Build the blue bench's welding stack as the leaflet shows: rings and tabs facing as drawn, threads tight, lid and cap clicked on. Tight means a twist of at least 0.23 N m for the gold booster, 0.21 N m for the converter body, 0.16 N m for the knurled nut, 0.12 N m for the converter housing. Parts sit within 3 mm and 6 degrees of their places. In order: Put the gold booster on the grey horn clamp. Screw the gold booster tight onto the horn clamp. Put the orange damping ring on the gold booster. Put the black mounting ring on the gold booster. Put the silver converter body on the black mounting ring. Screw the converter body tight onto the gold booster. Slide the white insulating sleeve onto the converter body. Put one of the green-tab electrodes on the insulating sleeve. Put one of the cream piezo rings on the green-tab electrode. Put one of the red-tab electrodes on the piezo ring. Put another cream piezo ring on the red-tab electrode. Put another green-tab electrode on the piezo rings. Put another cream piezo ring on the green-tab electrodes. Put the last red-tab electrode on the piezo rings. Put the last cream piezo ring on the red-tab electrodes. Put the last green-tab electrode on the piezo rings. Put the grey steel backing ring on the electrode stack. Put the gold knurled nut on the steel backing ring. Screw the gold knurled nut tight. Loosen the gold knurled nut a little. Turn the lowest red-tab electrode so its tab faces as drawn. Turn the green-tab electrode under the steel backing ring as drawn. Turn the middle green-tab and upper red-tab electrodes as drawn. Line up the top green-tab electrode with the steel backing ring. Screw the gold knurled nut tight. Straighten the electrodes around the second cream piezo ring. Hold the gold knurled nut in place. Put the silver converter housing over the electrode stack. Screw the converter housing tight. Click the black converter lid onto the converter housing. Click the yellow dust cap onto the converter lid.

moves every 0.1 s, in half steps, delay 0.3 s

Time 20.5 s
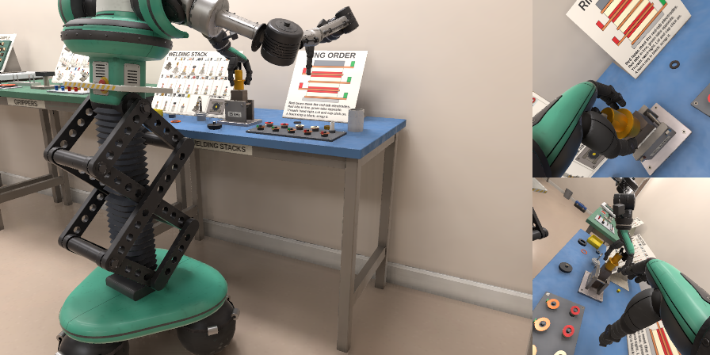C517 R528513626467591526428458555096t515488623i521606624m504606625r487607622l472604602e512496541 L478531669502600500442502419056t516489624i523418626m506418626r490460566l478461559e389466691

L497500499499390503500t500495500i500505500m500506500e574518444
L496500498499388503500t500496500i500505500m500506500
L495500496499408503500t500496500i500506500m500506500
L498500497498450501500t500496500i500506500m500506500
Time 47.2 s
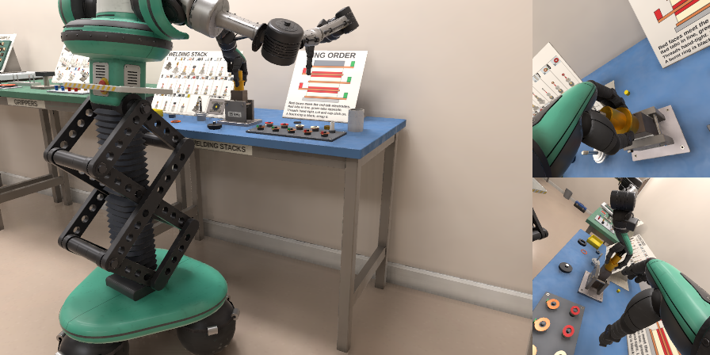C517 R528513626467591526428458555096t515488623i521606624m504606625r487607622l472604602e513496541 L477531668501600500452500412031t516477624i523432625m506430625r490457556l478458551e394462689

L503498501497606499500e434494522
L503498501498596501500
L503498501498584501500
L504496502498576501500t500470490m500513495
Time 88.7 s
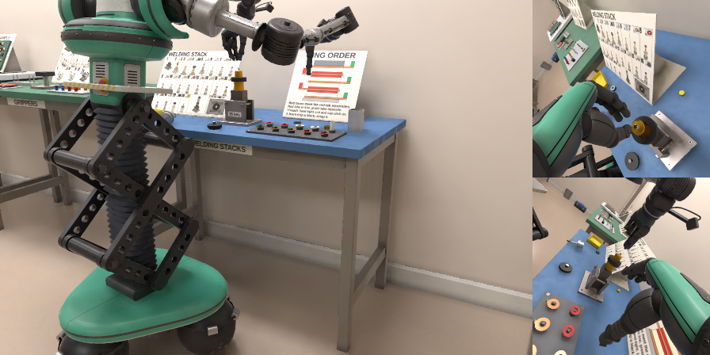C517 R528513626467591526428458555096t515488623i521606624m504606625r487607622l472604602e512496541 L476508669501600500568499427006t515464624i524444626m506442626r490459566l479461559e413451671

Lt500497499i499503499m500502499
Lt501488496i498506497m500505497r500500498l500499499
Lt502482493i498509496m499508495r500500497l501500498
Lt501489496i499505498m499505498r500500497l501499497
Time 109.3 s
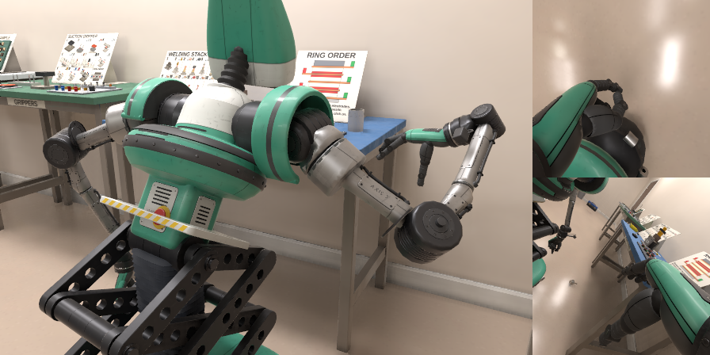C517 R588571510467591526428458555096t515488623i521606624m504606625r487607622l472604602e578580435 L403696555564577503575437521000t533422595i529390621m505460564r491462558l478462554e368564545

B544499500
B544500500
B544500500
B543500500
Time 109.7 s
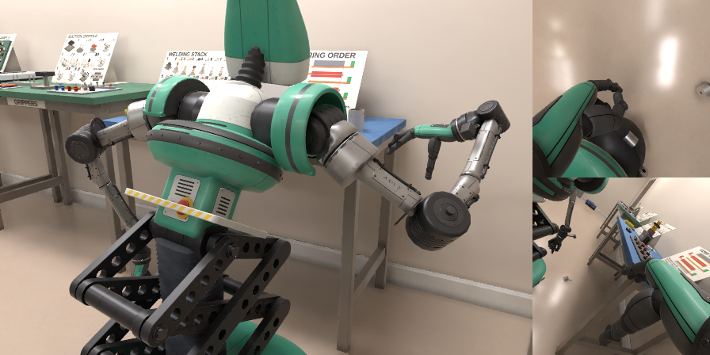C517 R596571522467591526428458555096t515488623i521606624m504606625r487607622l472604602e586580446 L412696567564577503575437521000t533422595i529390621m505460564r491462558l478462554e375564556

B540500500
B537500500
B534500500
B530500500
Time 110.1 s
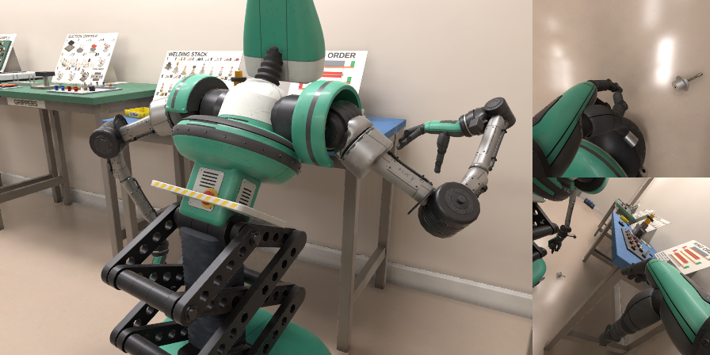C517 R609571538467591526428458555096t515488623i521606624m504606625r487607622l472604602e599580463 L424696582564577503575437521000t533422595i529390621m505460564r491462558l478462554e389564573

B524500500
B519500500
B513500500
B507500500
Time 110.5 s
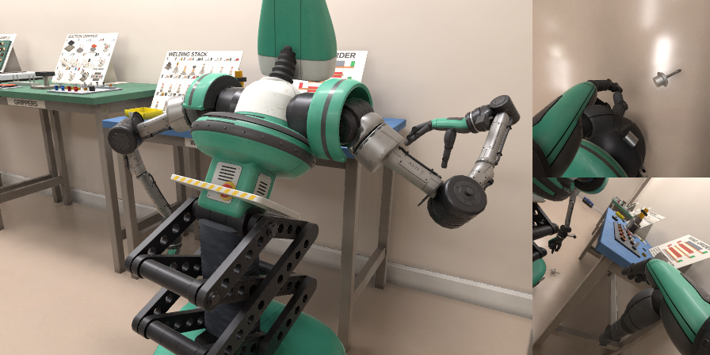C517 R616571548467591526428458555096t515488623i521606624m504606625r487607622l472604602e605580471 L431696592564577503575437521000t533422595i529390621m505460564r491462558l478462554e395564581

hold
hold
hold
hold
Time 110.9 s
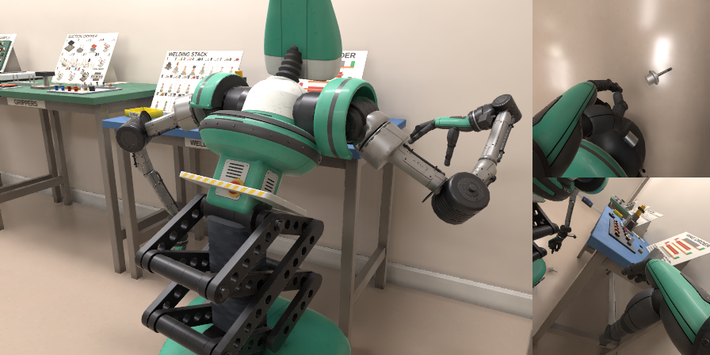C517 R620572553467591526428458555096t515488623i521606624m504606625r487607622l472604602e609580476 L435696597564577503575437521000t533422595i529390621m505460564r491462558l478462554e399564586

L501512511500502500500e503512494
L506526522501506502500e510532490
L508546534501510502500e521550497
L509560543501512502500e531562510
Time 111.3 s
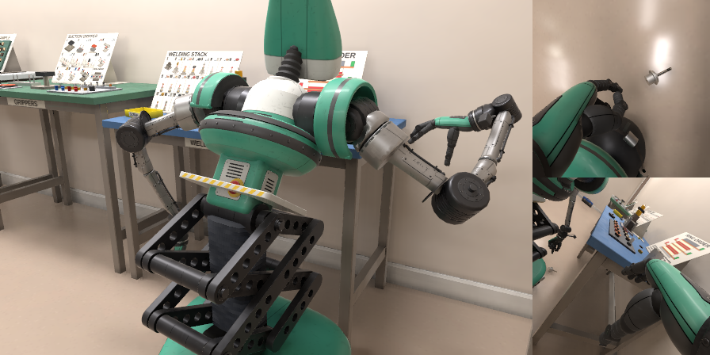C517 R620571552467591526428458555096t515488623i521606624m504606625r487607622l472604602e609580476 L435696597564577503575437521000t533422595i529390621m505460564r491462558l478462554e399565585

L511574551503514501500
L511582551504514502500
L511582547502514503500
L506576535502514503500
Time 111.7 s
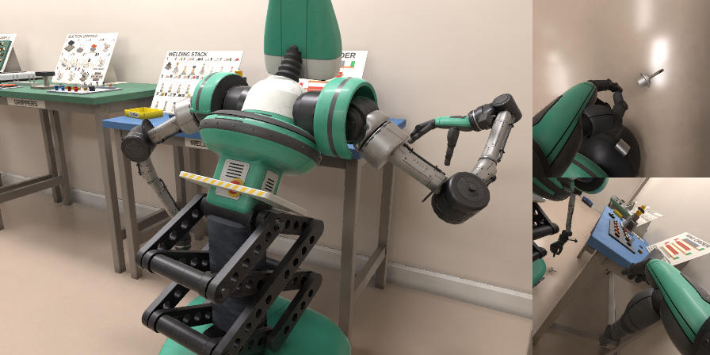C517 R620571552467591526428458555096t515488623i521606624m504606625r487607622l472604602e609580476 L436707604563577499577438515000t533422595i529390621m505460564r491462558l478462554e405578586

L506560522502510503500
L503544510502508503500
L500524504
hold
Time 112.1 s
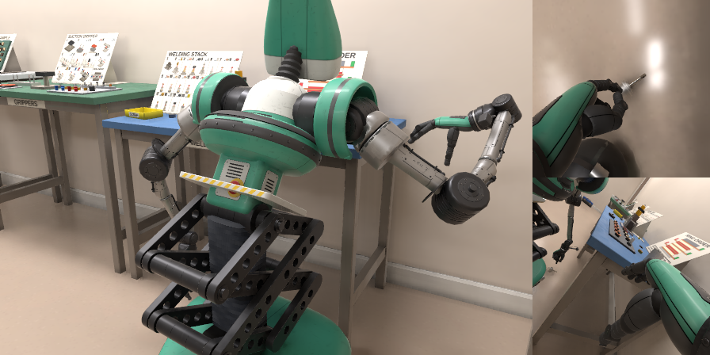C517 R620571552467591526428458555096t515488623i521606624m504606625r487607622l472604602e609580476 L438723613562578494578438506000t533422595i529390621m505460564r491462558l478462554e417593587

hold
hold
L498512501
L497524502
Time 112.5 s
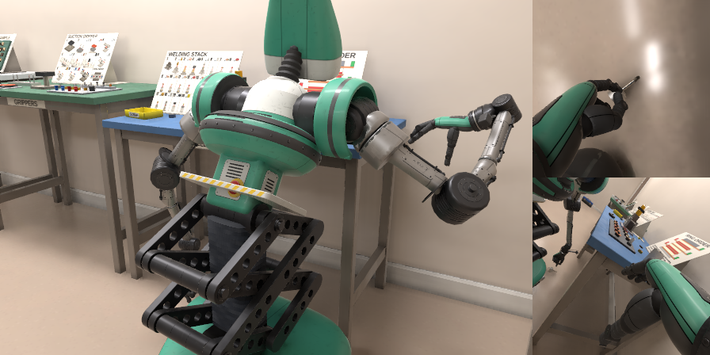C517 R620571552467591526428458555096t515488623i521606624m504606625r487607622l472604602e609580476 L439727613561579493579439504000t533422595i529390621m505460564r491462558l478462554e420595587

L498532501
L498532501
L499528498
L500520496
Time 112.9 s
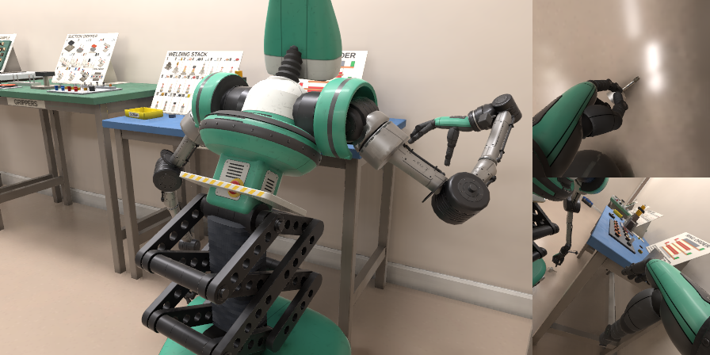C517 R620571552467591526428458555096t515488623i521606624m504606625r487607622l472604602e609580476 L438731614561579493579439504000t533422595i529390621m505460564r491462558l478462554e425599587

L500510488
L502504483
L499500475
L500498472
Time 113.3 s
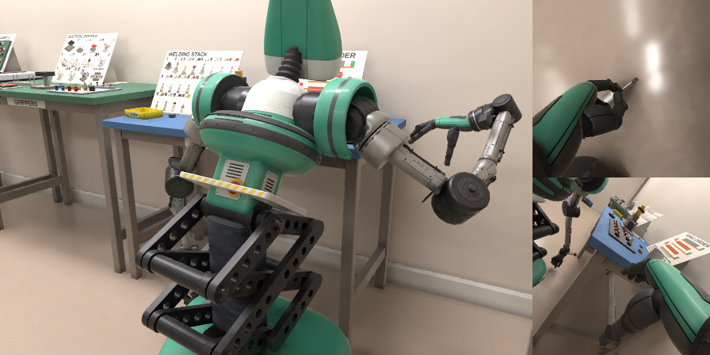C517 R620571552467591526428458555096t515488623i521606624m504606625r487607622l472604602e609580476 L438736613561579493579439504000t533422595i529390621m505460564r491462558l478462554e432603586

L500498468
L503498468
L502498467
L503498468i499500500
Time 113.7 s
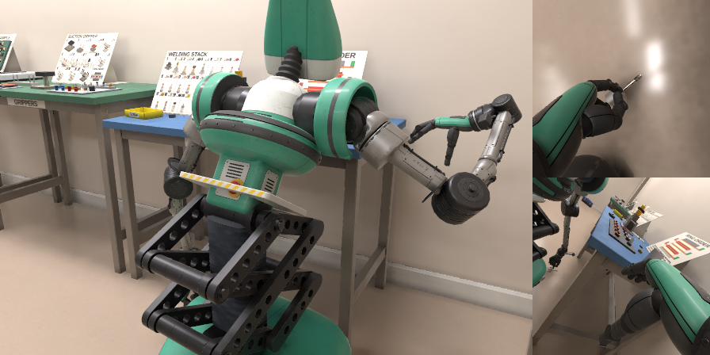C517 R620571552467591526428458555096t515488623i521606624m504606625r487607622l472604602e609580476 L438736608561579493579439504000t533422595i529391621m505460564r491462558l478462554e429602584

L503498468i499500500
L503498468
L502498464i499500501e490494490
L503498461i499498500
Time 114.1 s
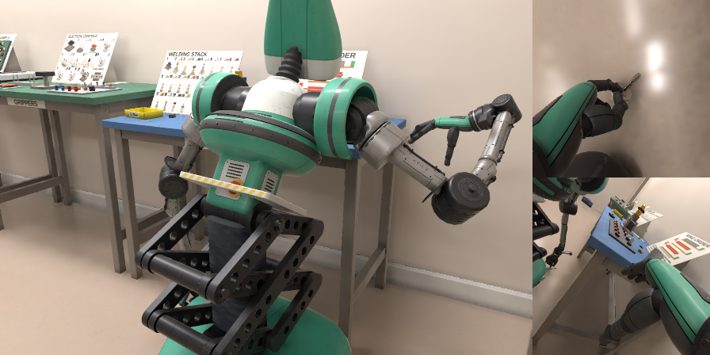C517 R620571552467591526428458555096t515488623i521606624m504606625r487607622l472604602e609580476 L438736602561579493580439504000t533422595i529391621m505460564r491462558l478462554e427601581

L503498450
L505494444
L504484442i501499500
L503476450i501500500
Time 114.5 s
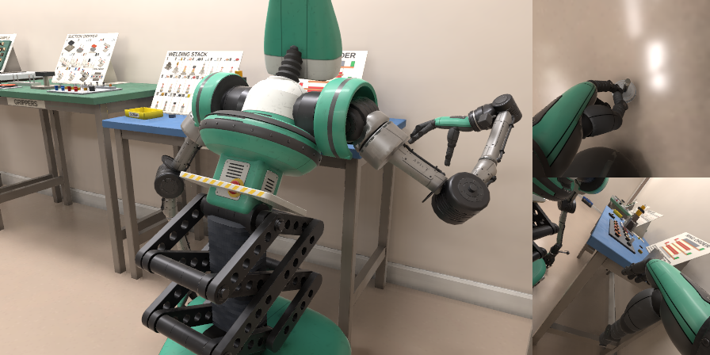C517 R620571552467591526428458555096t515488623i521606624m504606625r487607622l472604602e609580476 L438735595560579493580440503000t533422595i528392622m505460564r491462558l478462554e425600579

L502466467
L502462483
L500472496
hold
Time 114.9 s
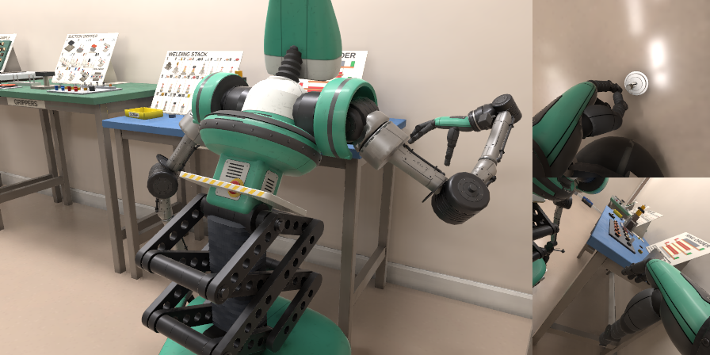C517 R620571552467591526428458555096t515488623i521606624m504606625r487607622l472604602e609580476 L439732583561579493579439504000t533422595i529390622m505460564r491462558l478462554e419596569

hold
hold
L493490508499492514500
L483482519500482532500
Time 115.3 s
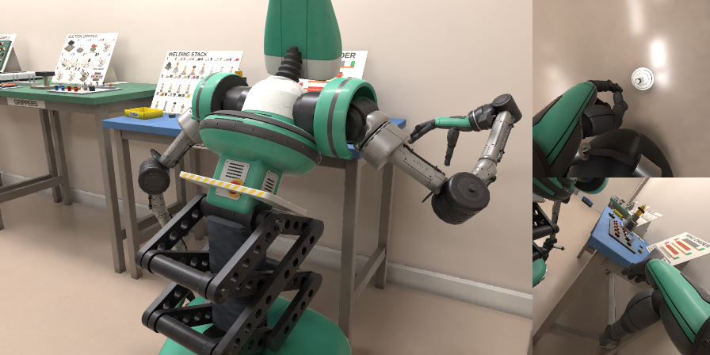C517 R620571552467591526428458555096t515488623i521606624m504606625r487607622l472604602e609580476 L439727582561579493579439504000t533422595i529390622m505460564r491462558l478462554e416593568

L469488538500470553500e524518470
L462500554502464564500e556544482
L467508556502468559500e570554497
L477512536501474546500e569550504
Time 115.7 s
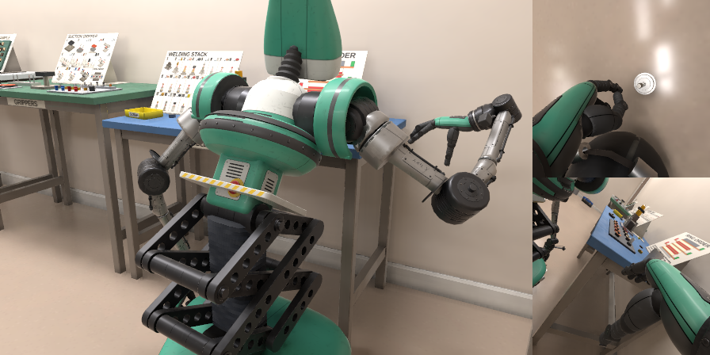C517 R620571552467591526428458555096t515488623i521606624m504606625r487607622l472604602e609580476 L437726584553585496585448509000t533422595i529390622m505460564r491462558l478462554e416593564

L488510519499486526500e545532506
L497504506500494512500e520514502
hold
hold
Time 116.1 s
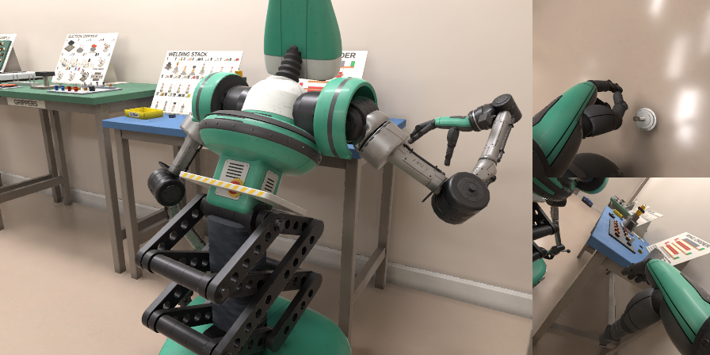C517 R620571552467591526428458555096t515488623i521606624m504606625r487607622l472604602e609580476 L429728594515599505594484529000t533422595i529390622m505460564r491462558l478462554e429603563

L502500499
hold
hold
L502500499
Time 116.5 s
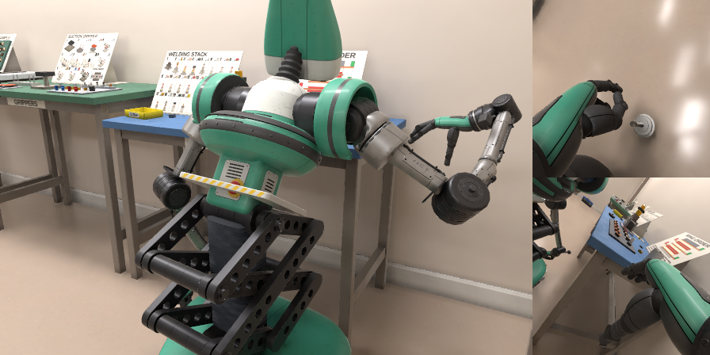C517 R620571552467591526428458555096t515488623i521606624m504606625r487607622l472604602e609580476 L429728594512599505594487530000t533422595i529390622m505460564r491462558l478462554e430603563

hold
hold
hold
Lt499502502i499500500
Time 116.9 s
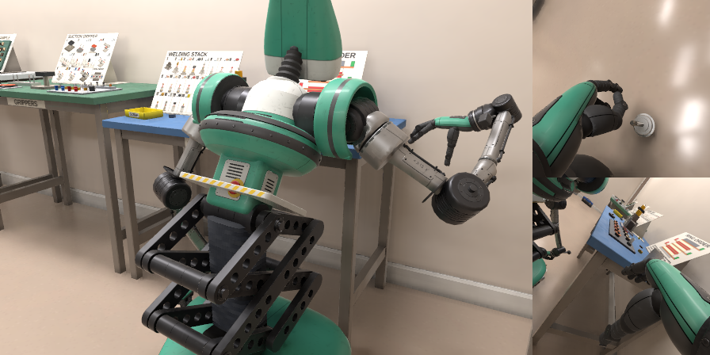C517 R620571552467591526428458555096t515488623i521606624m504606625r487607622l472604602e609580476 L429728594512599505594487530000t533422595i529390622m505460564r491462558l478462554e430603562

Lt499516515i496501501m500499502r500500501
Lt493547531i492502502m501499505r500500502l500500501
Lt489569527i489505502m501499506r500499505l501499503
Lt486569512i491504501m501498507l501499504
Lt489542500m500498505r500498504l501499504
Lt493522496m500498504r500499503
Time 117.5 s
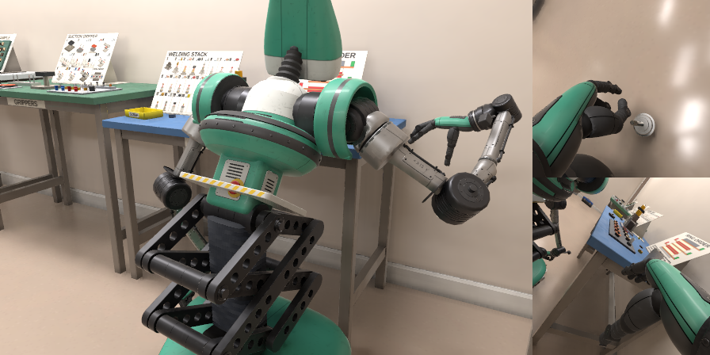C517 R620571552467591526428458555096t515488623i521606624m504606625r487607622l472604602e609580476 L429728594512599505594487530012t530452620i523391623m506459567r491462560l478462555e430603562

Lt496510497
Lr499499501
hold
Lt500501500
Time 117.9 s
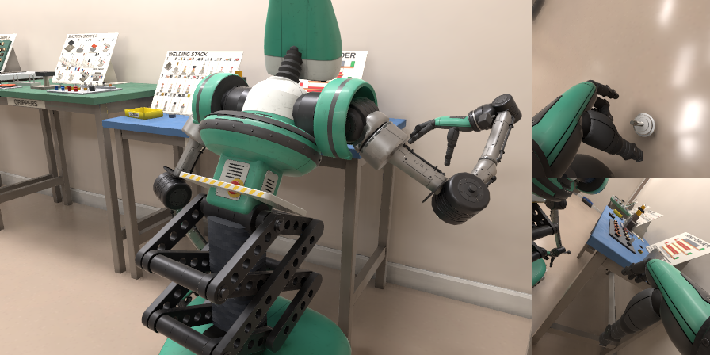C517 R620571552467591526428458555096t515488623i521606624m504606625r487607622l472604602e609580476 L429728594512599505594487530068t516508624i516394623m506457574r491460565l479461559e430603562

hold
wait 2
L500502500499500498500t500497501i499504502
L500504500t500492502i499513502
L498506501t500487501i500517501
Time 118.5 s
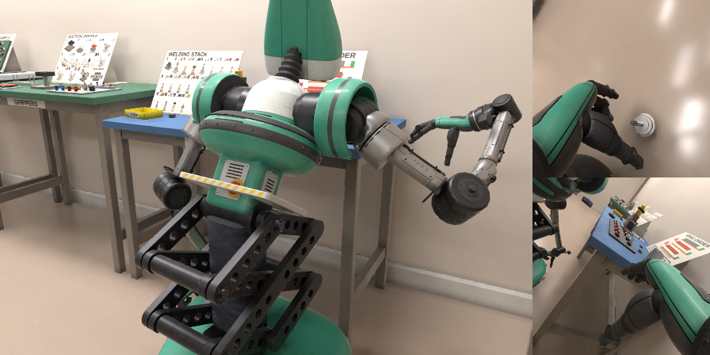C517 R620571552467591526428458555096t515488623i521606624m504606625r487607622l472604602e609580476 L429728594512599505594487530072t515512623i516394623m506457574r490460566l479461560e430603562

L500508500t500488500i500513500
L500510500t500490500i500511500
L499510498t500490500i500512500
L497512499t500487500i500512500
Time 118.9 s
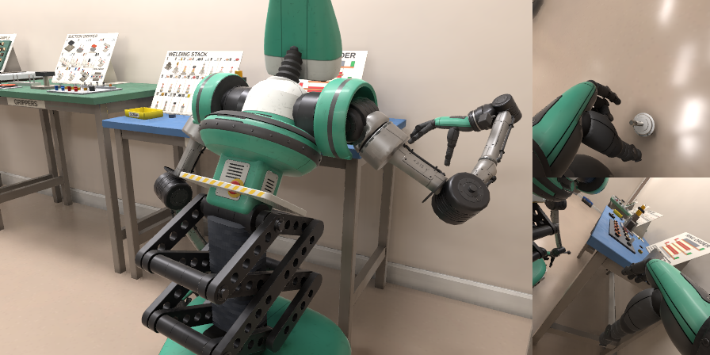C517 R620571552467591526428458555096t515488623i521606624m504606625r487607622l472604602e609580476 L429729594513599505594486530050t515499625i515412625m506457574r490460566l479461560e431604563

L500514500i500512500
L500516500t500490500i500510500
L499516498t500491500i500505500
L501516502t500490500i500504500
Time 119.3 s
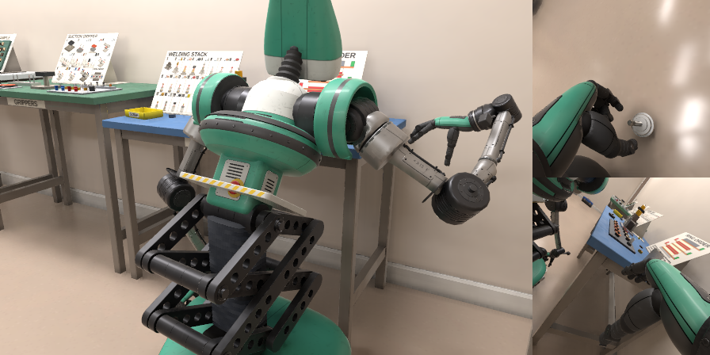C517 R620571552467591526428458555096t515488623i521606624m504606625r487607622l472604602e609580476 L429732594513599505594486530029t515486625i515426625m506457574r490460566l479461560e433605565

L500516500t500498499i500506499
L500516500t501486496i502518495m500500497r500500498l500499498
L499514498t500497500i500499500m499500500r500500501l500499500
L500514500t501491498i501506498m500500499r500500499l500500499
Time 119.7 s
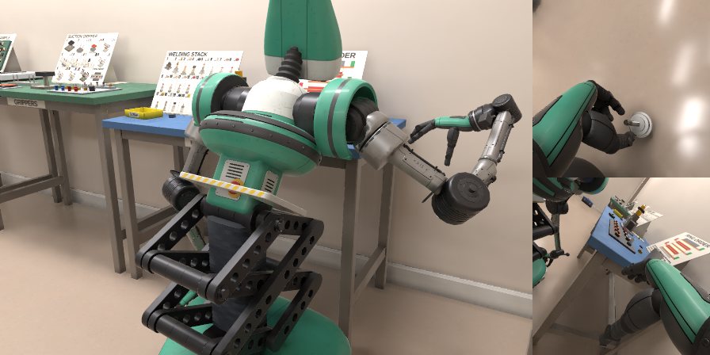C517 R620571552467591526428458555096t515488623i521606624m504606625r487607622l472604602e609580476 L429735594513599505594486530016t515476624i515434625m506457574r490460566l479461560e437607567

L500512500t501484495i502512495m500500497r500500497l500500498
L501510502t499503501i499494501m500500501r500500501l500501501
L500508500t499509503i498488504l500500501
L500508500t499510503i498486504m500500502r500500502
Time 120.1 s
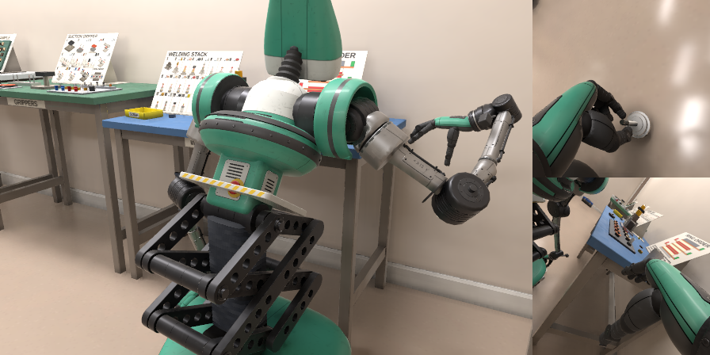C517 R620571552467591526428458555096t515488623i521606624m504606625r487607622l472604602e609580476 L429738594513599505594486530000t516465622i517444622m506457572r490460564l478461558e440609569

L500504500t500504501i499495501m500500501l501500501
Li500500499
L500500500t500499500
Li500501500
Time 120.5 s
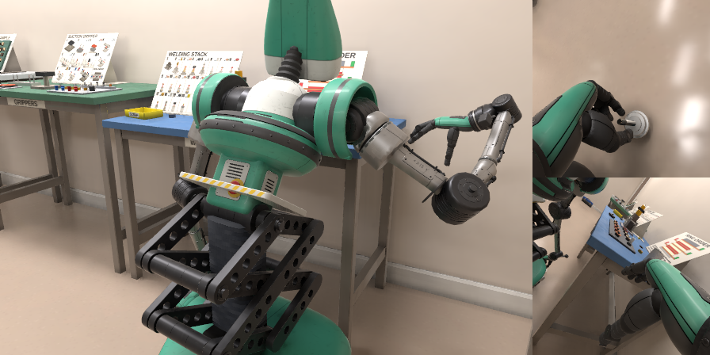C517 R620571552467591526428458555096t515488623i521606624m504606625r487607622l472604602e609580476 L429740594513599505594486530015t515474625i515431626m506457574r490460566l478461559e442610571

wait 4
L498498501
hold
hold
hold
Lt500494500i500505500
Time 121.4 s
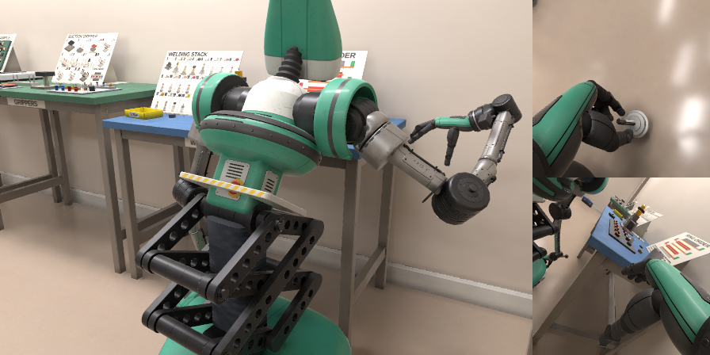C517 R620571552467591526428458555096t515488623i521606624m504606625r487607622l472604602e609580476 L429740594513599505594486530013t515473625i515433626m506457575r490460566l479461560e442610571

hold
Lt500494500i500506500
Lt500494500i501506500
Lt500494500i501506500
Lt500494500i501506500
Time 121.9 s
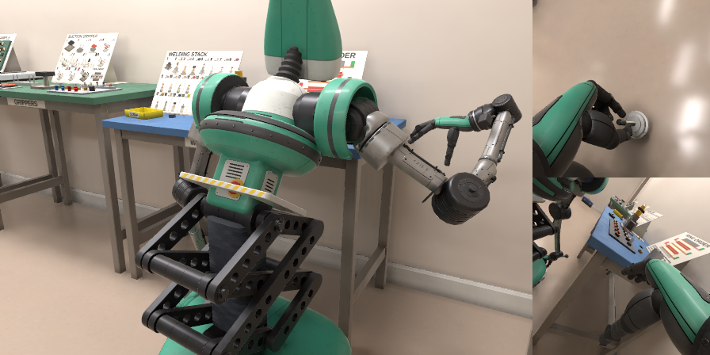C517 R620571552467591526428458555096t515488623i521606624m504606625r487607622l472604602e609580476 L429740594513599505594486530005t515468625i515438626m506457575r490460566l479461560e442610571

Lt500500499
L500500500t501489496i501510496m500500498r500500499l500500499
Lt502479492i503518492m500500497r500500497l500500497
Lt504472488i505524488m500500497l501500497
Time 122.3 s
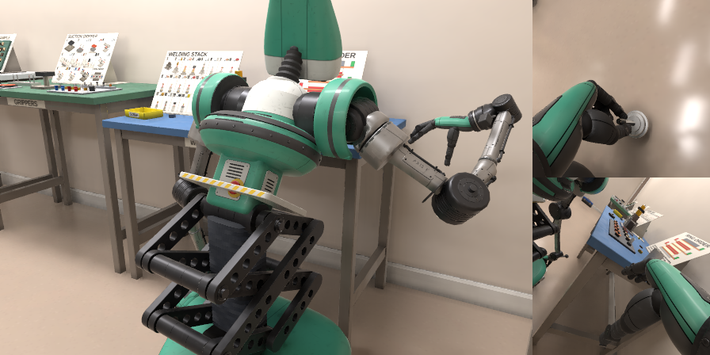C517 R620571552467591526428458555096t515488623i521606624m504606625r487607622l472604602e609580476 L429740594513599505594486530000t515464626i516443626m506457575r490460566l479461560e442610571

Lm500500497r500500497
Lm500500497r500500497l501499497
Lm500500497
Lm500500497r500500497l500500498
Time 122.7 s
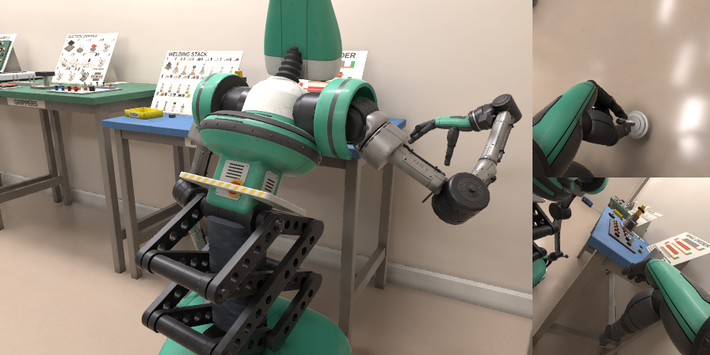C517 R620571552467591526428458555096t515488623i521606624m504606625r487607622l472604602e609580476 L429740594513599505594486530000t515463624i516444625m506456571r490460563l479461557e443610571

Lm500500497r500499497l500500498
L500498500
L500494500m500500497r500499498l500499498
L500486500
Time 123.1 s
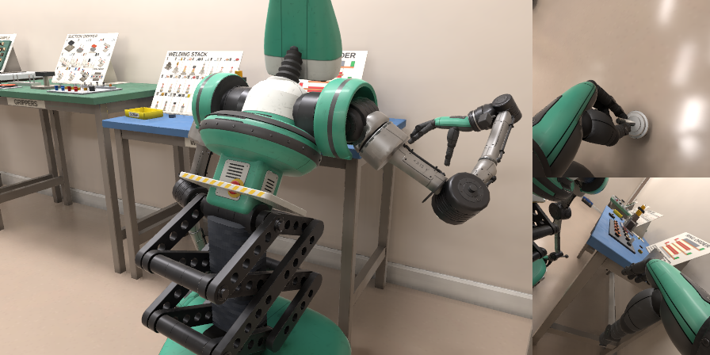C517 R620571552467591526428458555096t515488623i521606624m504606625r487607622l472604602e609580476 L429740594513599505594486530000t515462624i516444625m506456567r490460559l479460554e443610571

L498480501
L497474499t503475489m500499498r500499499l500499499
L499466498
L502460499
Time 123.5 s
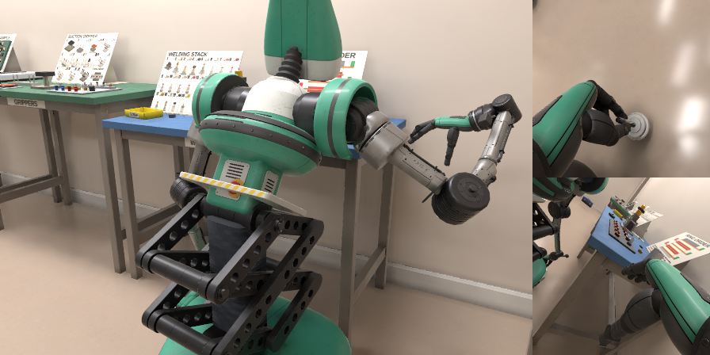C517 R620571552467591526428458555096t515488623i521606624m504606625r487607622l472604602e609580476 L429737594513599505594486531000t515462624i516444625m506456565r490459557l478459552e439609569

L500460500i505525488r499499499
L500470500
hold
hold
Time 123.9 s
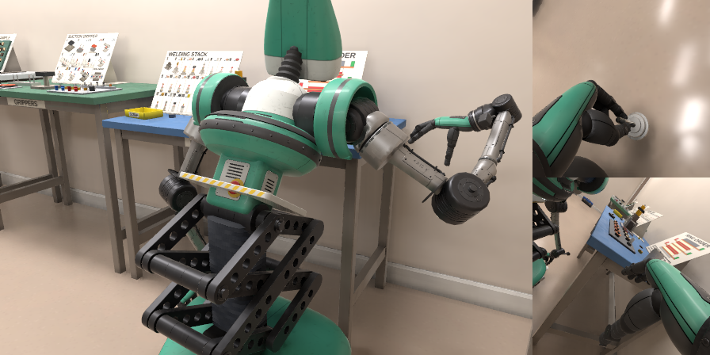C517 R620571552467591526428458555096t515488623i521606624m504606625r487607622l472604602e609580476 L429730594513599505594487530000t514462624i516444625m506455563r490458556l478459551e432605563

hold
hold
L498480501500506500500
L497458499500514500500
L488434500500522500500e450458462
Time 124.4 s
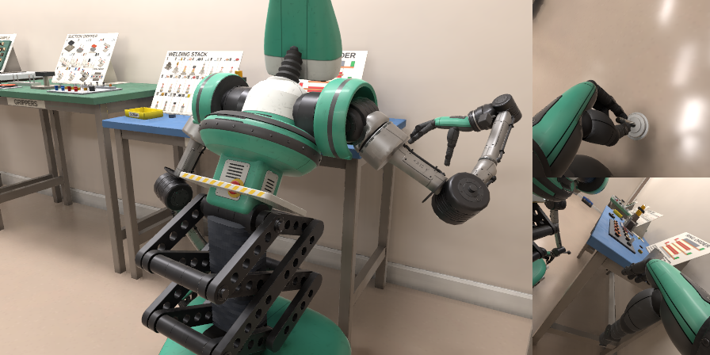C517 R620571552467591526428458555096t515488623i521606624m504606625r487607622l472604602e609580476 L429729594513599505594486530000t514462624i516444625m506455563r490458556l478458551e431604562

L483420498500528500500e440444460
L472410500500532500500e430430471
L469414499502532499500e430426482
L471430498502526499500e444436491
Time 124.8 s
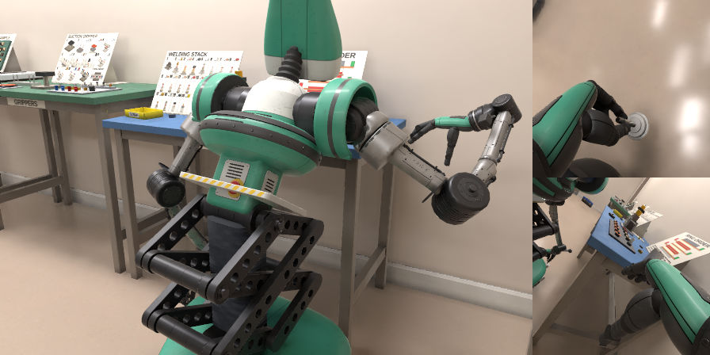C517 R620571552467591526428458555096t515488623i521606624m504606625r487607622l472604602e609580476 L427719594513599503597487520000t514462624i516444625m506455563r490458556l478458551e421596556

L477452500500520500500
L487474501
hold
L500498500
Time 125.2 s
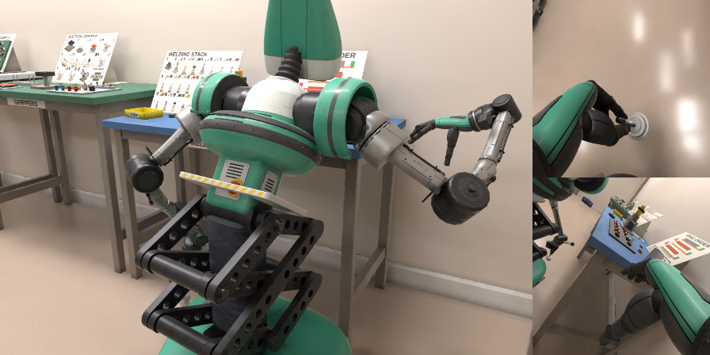C517 R620571552467591526428458555096t515488623i521606624m504606625r487607622l472604602e609580476 L422703594513599501599487500000t514462624i516444625m506455563r490458556l478458551e409583554

hold
R500498500
R499492498e498494501 L501492502502500499500e506496487
R499480498502500499500e496486505 L502484503e514494469
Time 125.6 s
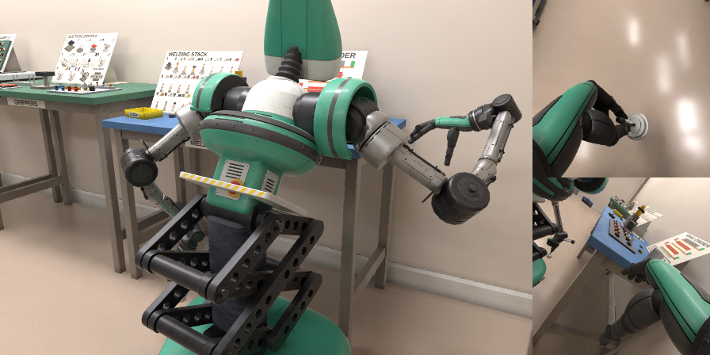C517 R620571552467591526428458555096t515488623i521606624m504606625r487607622l472604602e609580476 L421701594513599500599487497000t514462624i516444625m506455563r490458556l478458551e409582554

R499468498e492474507 L502472503e523488459
R499460498e491462505 L501464502502500499500e525482458
R499450498e491450505 L502454503e523472459
R499444498e493444504 L501446502t505475490r500499500e521468460
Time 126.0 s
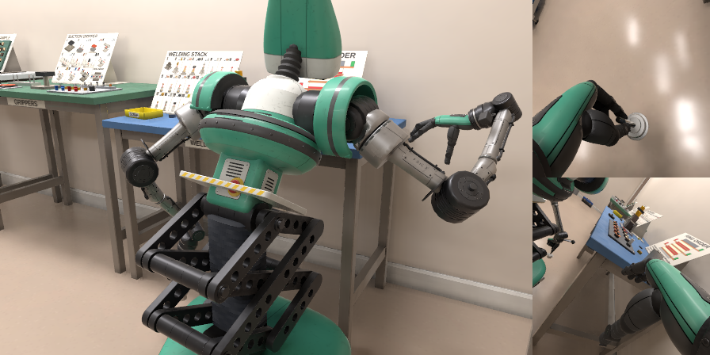C517 R620568552467591527428458555096t515488623i521606624m504606625r487607622l472604602e608577477 L421699595514599501599486497000t514462624i516444625m506455563r490458556l478458551e411581549

R500444500502500499500e493444504 L501444502e520466463
R500452500e492448502 L500450500e518466471
R500456500e489448501 L500456500e516468479
R500456500e489446501 L500456500e515466482
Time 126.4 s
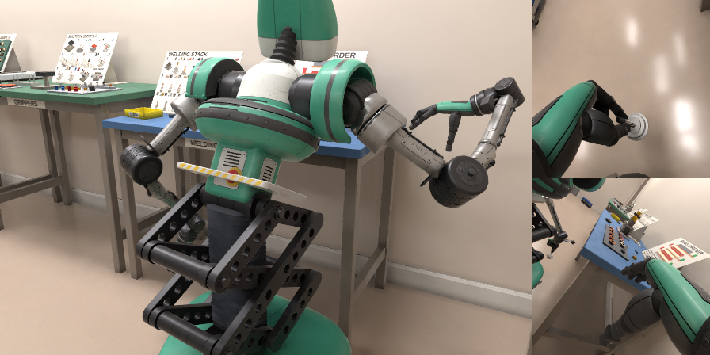C517 R619558552467591527428458555096t515488623i521606624m504606625r487607622l472604602e607566478 L422689596515599501599485496000t515462624i516444625m506455563r490457556l478458551e415574541

R499454498e489444501 L500456500e515464482
R499456498e491444501 L500454500e513464483
R500456500e491446501 L500452500e513464483
R500458500e492448502 L500456500e513464486
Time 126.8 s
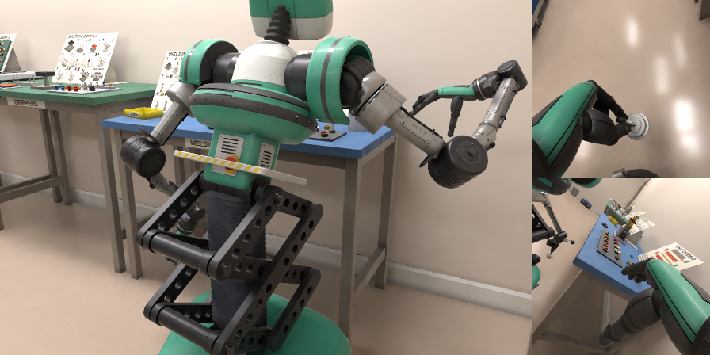C517 R620548552467590527428457555096t515488623i521606624m504606625r487607622l472604602e605555478 L422679595515599501599486497000t515462624i516444625m506455563r490457556l478458551e418567537

R500456500e492448502 L499456498e513464486
R498458501e492448502 L498458501e512464489
R500458500e492448502 L499456498e514464488
R500460500e492448502 L499458498e513464490
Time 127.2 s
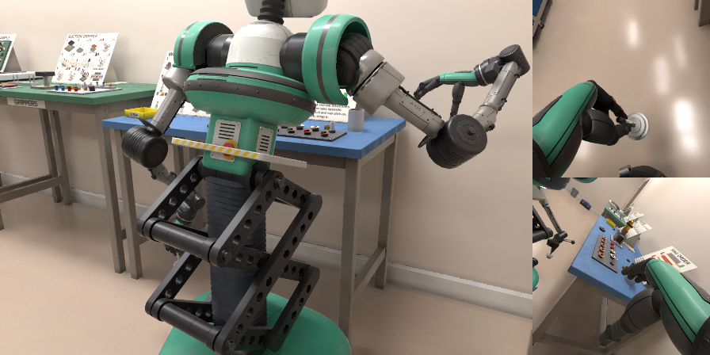C517 R620540552467590527428457555096t515488623i521606624m504606625r487607622l472604602e604547478 L422671595514599501599486497000t515462624i516444625m506455563r490457556l478458551e420562534

R500460500e492448502 L499458498e513462490
R500458500e492448502 L499454498e515462489
R500458500e492448502 L499454498e515462489
R501458502497500499500e493448504 L499456498e515462489
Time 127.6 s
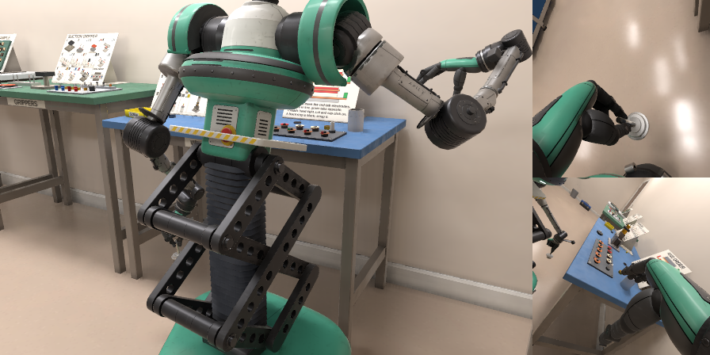C517 R619531552467590527428457555096t515488623i521606624m504606625r487607622l472604602e602536479 L422662595514599501599486497000t515462624i516444625m506455563r490457556l478458551e423554532

R501458502e493448504 L499458498e516464491
R500460500e493450504 L497458499e516464491
R500460500e492452502 L499458498498500501500e518464492
R500464500e490454503 L499460498e521466493
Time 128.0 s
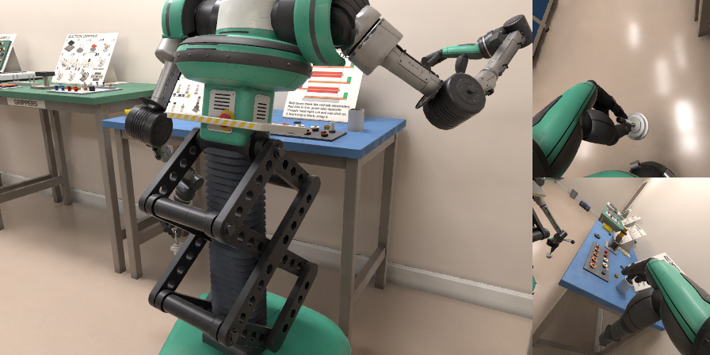C517 R620522552467591526428458555096t515488623i521606624m504606625r487607622l472604602e600523480 L421652595514599501599486497000t515462624i516444625m506455563r490457556l478458551e427545529

R501472502500500500500e490456503 L499468498e523466496
R501484502e492470502 L496480498e524478498
R500494500e495488503 Le520492495
L499498498499500503500
